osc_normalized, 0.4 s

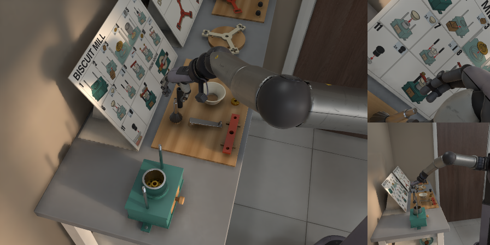R 327 -631 128, 6 -9 -99, 53 -84 11, 34, tips 13 16 104, 19 63 105, 5 63 105, -8 34 56. Base. Camera 668 -31 893, -32 -52 -79, -85 53 -1

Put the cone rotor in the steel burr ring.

[-0.003, -0.003, -0.231, 0.001, 0.000, -0.015, 0.41, 0.000, 0.034, 0.000, 0.000, -0.041, 0.000, 0.000, -0.041, -0.001, 0.000, 0.000, 0.000, 0.000, 0.000, 0.000]
